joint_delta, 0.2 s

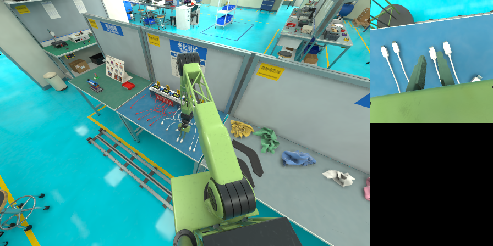R joints -3 72 113 -137 -26 -7, 635 102 51, -42 27 -87, 56 83 0, 26. Torso joints 973. Base. Head -10 52. Camera 14 182 1088, 61 -11 -79, -17 -99 0

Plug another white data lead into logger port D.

R498503499500502497500 B500500500
